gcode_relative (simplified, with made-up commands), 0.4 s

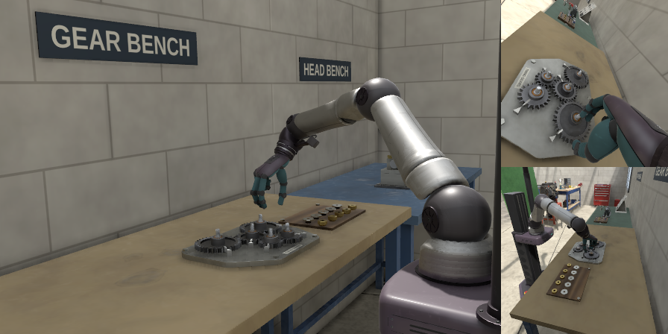R 619 -205 942, -1 1 -100, 37 93 1, 44, tips 15 17 124, 23 76 125, 7 76 125, -10 40 64, -21 38 57. Base. Camera -191 924 1241, 61 -78 -14, -79 -61 -3

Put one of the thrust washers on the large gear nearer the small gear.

G91 G1 X-18.4 Y-60.0 Z-15.2 A-0.2 B-0.4 C-25.8 S43.8
M100 (ring) 0.0 0.0 -0.1
M100 (little) -0.3 0.1 0.9
